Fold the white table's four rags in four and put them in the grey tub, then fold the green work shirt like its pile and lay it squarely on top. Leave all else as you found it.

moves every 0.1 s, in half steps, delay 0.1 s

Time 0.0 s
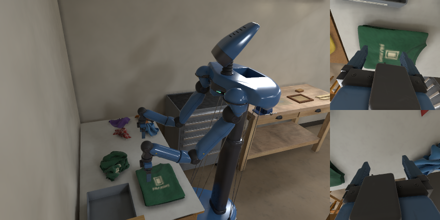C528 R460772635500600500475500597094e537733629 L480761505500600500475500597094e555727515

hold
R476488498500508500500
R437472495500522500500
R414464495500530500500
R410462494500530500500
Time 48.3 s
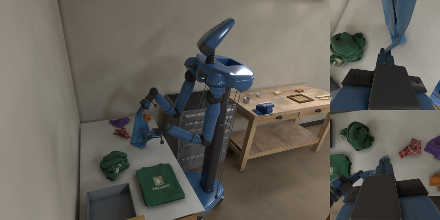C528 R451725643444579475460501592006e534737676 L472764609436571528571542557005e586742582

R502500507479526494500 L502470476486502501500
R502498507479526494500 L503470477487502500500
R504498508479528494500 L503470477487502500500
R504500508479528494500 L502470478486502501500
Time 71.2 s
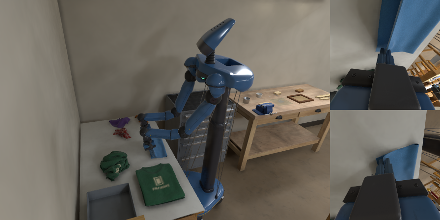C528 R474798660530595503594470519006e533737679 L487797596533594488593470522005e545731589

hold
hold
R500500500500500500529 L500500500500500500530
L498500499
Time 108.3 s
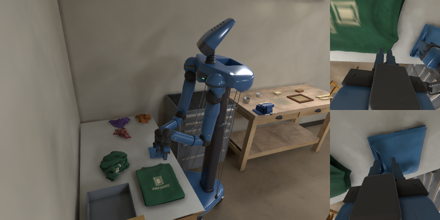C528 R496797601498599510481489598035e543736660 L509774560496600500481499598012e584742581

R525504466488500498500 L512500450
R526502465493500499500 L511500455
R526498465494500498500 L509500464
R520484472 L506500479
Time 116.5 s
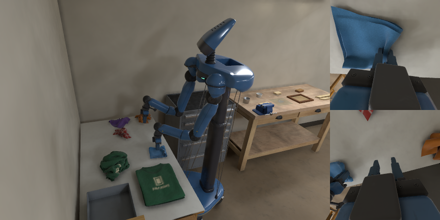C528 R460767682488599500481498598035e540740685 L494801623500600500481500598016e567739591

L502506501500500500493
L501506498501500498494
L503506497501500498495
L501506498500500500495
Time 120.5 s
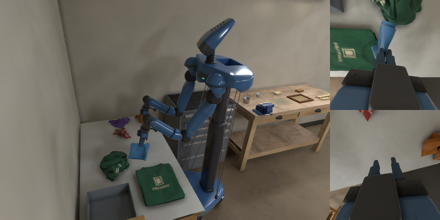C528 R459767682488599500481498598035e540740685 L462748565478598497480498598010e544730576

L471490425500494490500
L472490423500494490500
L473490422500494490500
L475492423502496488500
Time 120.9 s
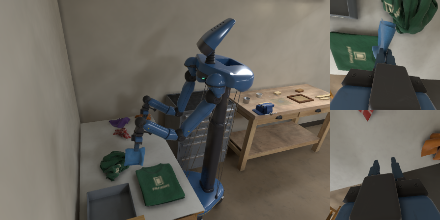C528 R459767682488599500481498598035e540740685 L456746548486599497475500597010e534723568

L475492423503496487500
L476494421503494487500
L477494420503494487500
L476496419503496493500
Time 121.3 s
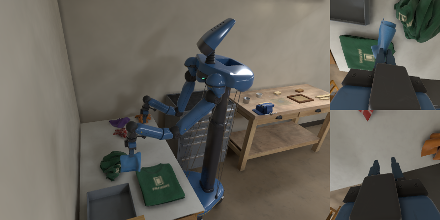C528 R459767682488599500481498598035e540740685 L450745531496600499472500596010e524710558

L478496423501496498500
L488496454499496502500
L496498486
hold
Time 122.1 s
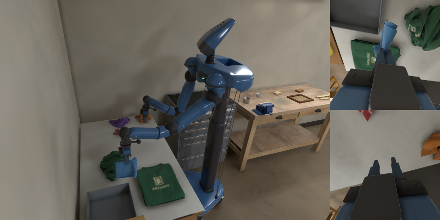C528 R459767682488599500481498598035e540740685 L446744516500600500468500595010e518698549

B502506500
B506518500
L501500496 B510530500
B513540500
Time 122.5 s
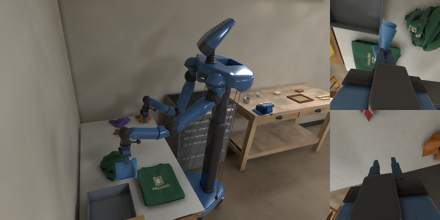C528 R459767680488599499481499598035e540740682 L446744514500600499468501595010e518698545

B516549500
B518555500
B519558500
B520559500
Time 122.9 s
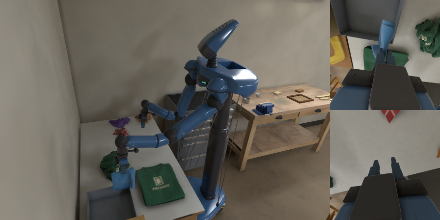C528 R458767657488599500481498598035e538740660 L444744490500600500468500595010e516698524

B519556499
B517552499
B515545500
B512536500
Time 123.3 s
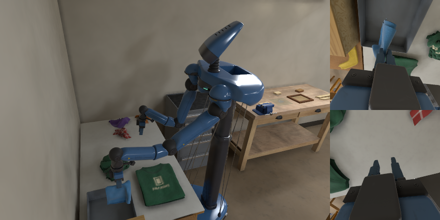C528 R456767631488599500481498598035e537740634 L442745464500600500469500595010e514698498

B508524500
B504512500
hold
hold
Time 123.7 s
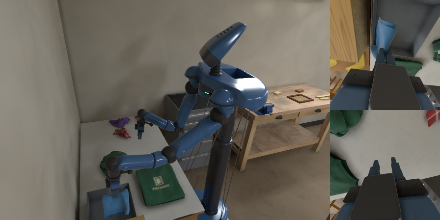C528 R455767617488599500481497598035e536740622 L441745451500600500469500595010e513698485

hold
hold
hold
hold
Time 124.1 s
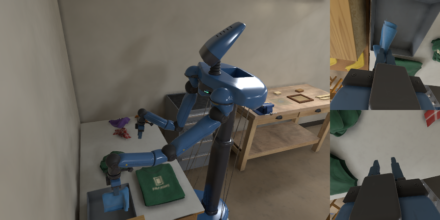C528 R455767620488599499481498598035e536740622 L441744454500600499469501595010e513698486

hold
hold
hold
hold
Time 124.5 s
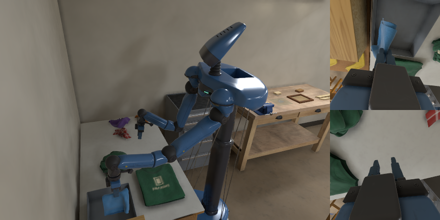C528 R455767618488599500481498598035e536740622 L441744452500600500469500595010e513698486

hold
hold
hold
hold
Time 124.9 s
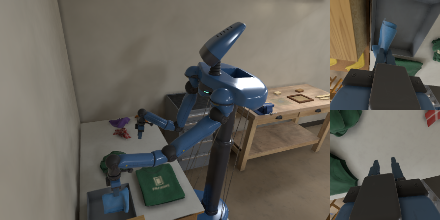C528 R455767619488599500481498598035e536740622 L441744453500600500469500595010e513698486

hold
hold
hold
hold
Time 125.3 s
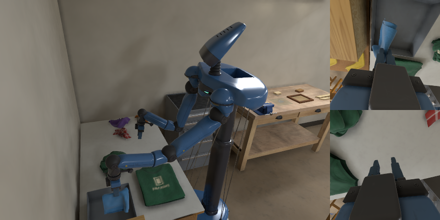C528 R455767619488599500481498598035e536740622 L441744453500600500469500595010e513698486

hold
hold
hold
hold
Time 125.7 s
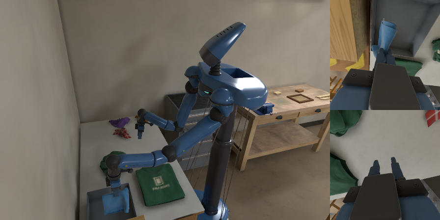C528 R455767619488599500481498598035e536740622 L441744453500600500469500595010e513698486

hold
hold
hold
R500504500 L500504500
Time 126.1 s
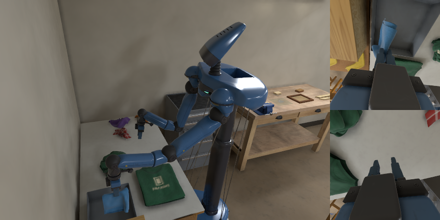C528 R455767619488599500481498598035e536740622 L441744453500600500469500595010e513698486

R500516500e500516500 L500516500e500516500
R500532500e500534500 L500530500e500534500
R500544500e500544500 L500544500e500544500
R500550500e503544500 L500552500e502544501
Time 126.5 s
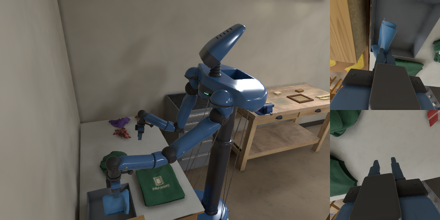C528 R455771619488599500481498598035e536743622 L441748453500600500469500595010e513701486

R500548500e503542500 L500548500e502544501
R500542500e500542500 L500540500e500542500
R502540501e500542500 L500538500e500542500
R502534501e498542499 L502536501e500542500
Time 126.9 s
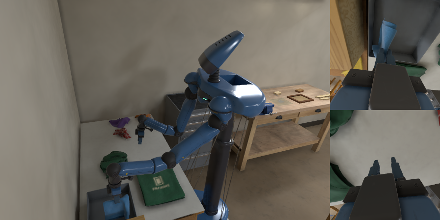C528 R455782619488599500481498598035e536753622 L441759453500600500469500595010e513711486

R500522500e496536499 L500522500e498534499
hold
hold
L503500500
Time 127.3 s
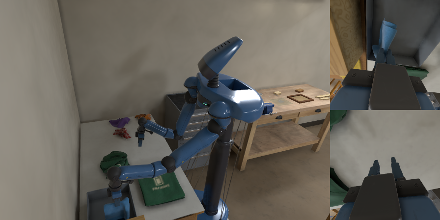C528 R455787619488599500481498598035e535760622 L441764453500600500469500595010e513718486

hold
hold
hold
hold
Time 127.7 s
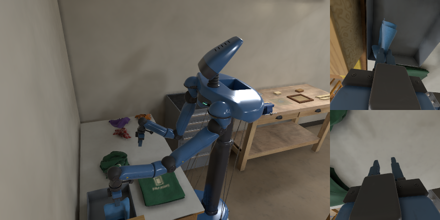C528 R455787619488599500481498598035e536760622 L441764452500600500469500595010e513718486

L499510486
L496522476
L493528492
L490530515500500500500
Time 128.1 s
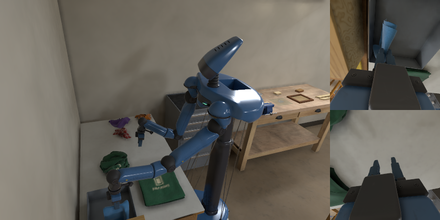C528 R455787619488599500481498598035e536760622 L441768450500600500469500595010e513716484

L489532532
L490532538
L490530538
L489530535
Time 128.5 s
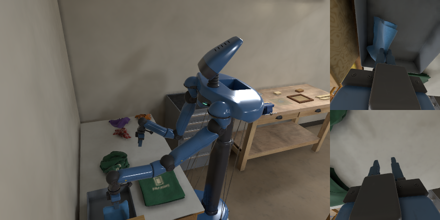C528 R455787619488599500481498598035e536760622 L438775456500600500469500595010e512717487

L489530532
L488528534
L489528535
L489528535
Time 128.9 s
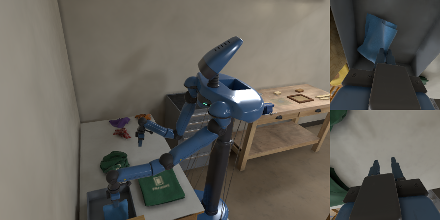C528 R455787619488599500481498598035e536760622 L436781464500600500469500595010e511717491

L489526535
L489526535
L489528535
L488528534
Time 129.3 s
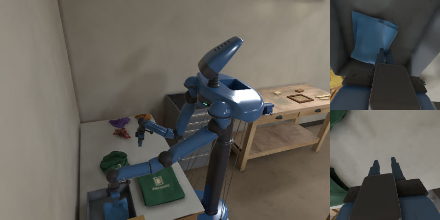C528 R455787619488599500481498598035e536760622 L433788472500600500469500595010e509716495

L488526531
L489524530e470442509
L489524530500500503500e480456512
L488526531499500507500e503510518
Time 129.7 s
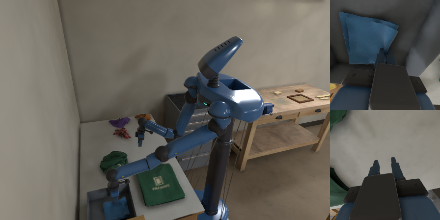C528 R455787619488599500481498598035e536760622 L431794479500600500469500595010e504708497

L491522524499500507500e513534516
L497508510
hold
L500500500
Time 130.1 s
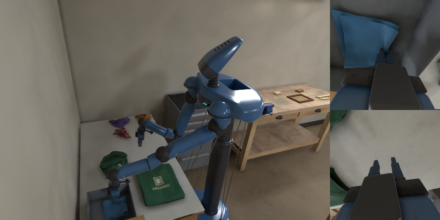C528 R455787619488599500481498598035e536760622 L429797483496600499469499595010e505711500

hold
hold
L500498500500500500535
hold
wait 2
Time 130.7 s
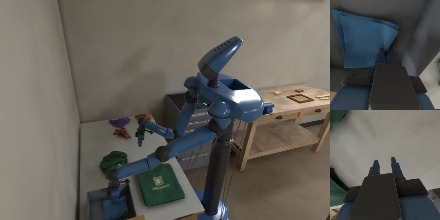C528 R455787619488599500481498598035e536760622 L429797483496600499469499595010e504710500

hold
hold
hold
hold
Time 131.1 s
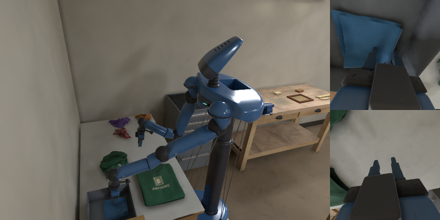C528 R455787619488599500481498598035e536760622 L429797483496600499469499595045e504710500

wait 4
L501476508500500497500
L500452516499500494500
L504444511499500494500
L509442502501500496500
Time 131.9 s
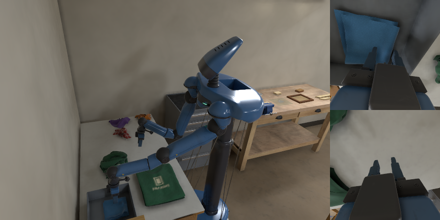C528 R455787619488599500481498598035e536760622 L429792484498600499469500595045e506714501

L513444493
L519444487
L523448485
L525452485
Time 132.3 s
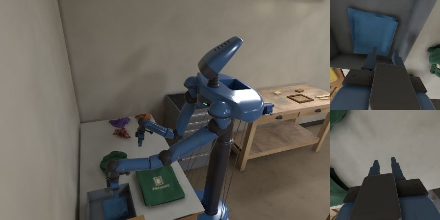C528 R455787619488599500481498598035e536760622 L431779483500600500469500595045e510720501

L528454481
L532456480
L539460477
L539466477
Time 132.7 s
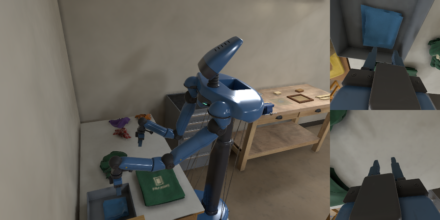C528 R455787619488599500481498598035e536760622 L438769479500600500469500595045e514726500

L524480486
hold
L502500501
hold
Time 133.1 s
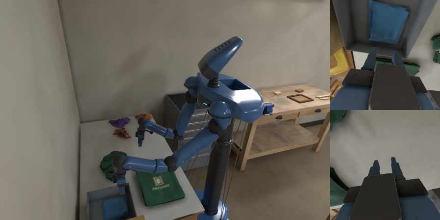C528 R455787619488599500481498598035e536760622 L443764476500600500469500595045e516728498

L500500500
R503490500e500490500 L500490500e500490500
R503474500e500474500 L500474500e500476500
R500460500e500462500 L500460500e500462500
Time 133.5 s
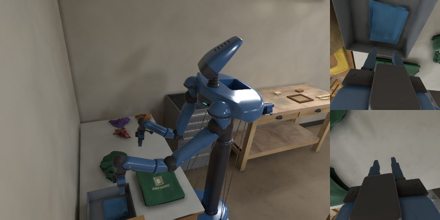C528 R455786619488599500481498598035e536759622 L443764476500600500469500595045e516728498

R500450500e496458499 L500450500e498456499
R500450500e496458499 L500450500e498458499
R500456500e497460500 L500456500e500460500
R500462500e500460500 L500462500e502462501
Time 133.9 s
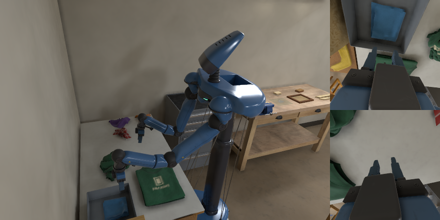C528 R455776619488599500481498598035e535750622 L443753476500600500469500595045e516719498

R500462500e500460500 L501460498e502462501
R502466501e503460500 L503466500e503464500
R502478501e506468499 L502480501e504470501
hold
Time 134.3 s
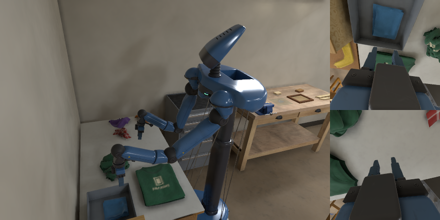C528 R455768619488599500481498598035e535741622 L443745476500600500469500595045e516710498

hold
hold
hold
hold
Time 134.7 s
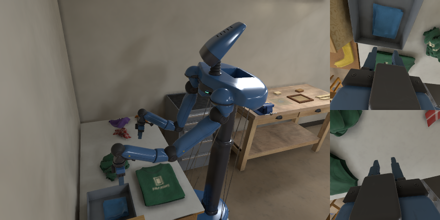C528 R455767619488599500481498598035e536740622 L443745476500600500469500595045e517708498

B500498500
B498492500
B496484500
L501496506 B494475501
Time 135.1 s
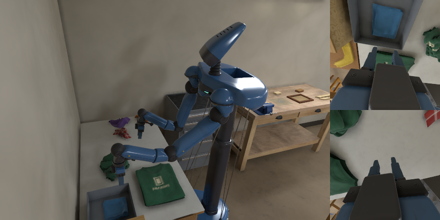C528 R455767620488599500481498598035e536740623 L443745477500600500469500595045e516708500

B493467501
B492460500
B490455500
B489452500
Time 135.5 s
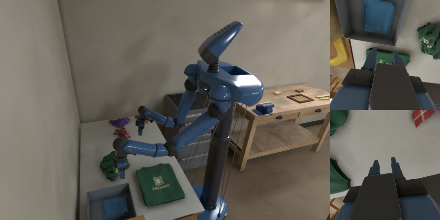C528 R454767634488599500481498598035e535740637 L443744491500600500468500595045e516708514

B489450501
B489449501
B489449500
R500500500 B489451500
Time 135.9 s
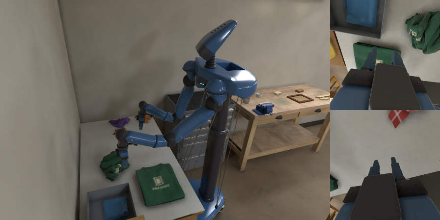C528 R454767657488599500481498598035e534740660 L442744514500600500468500595045e515708536

B490455501
B491460500
B493466500
B494473500
